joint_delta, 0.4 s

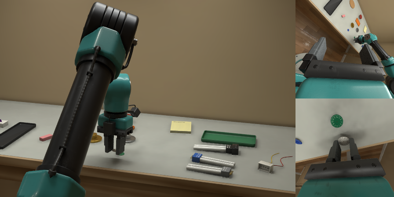R joints -17 51 87 -22 53 -140, 687 -94 40, -6 1 -100, -13 -99 0, 26. L joints -10 -19 134 121 -21 90, 375 230 331, 82 -4 -58, 37 -73 57, 94. Camera -537 -560 581, 92 27 -28, 29 -96 1

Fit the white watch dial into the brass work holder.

R484464577387327871495
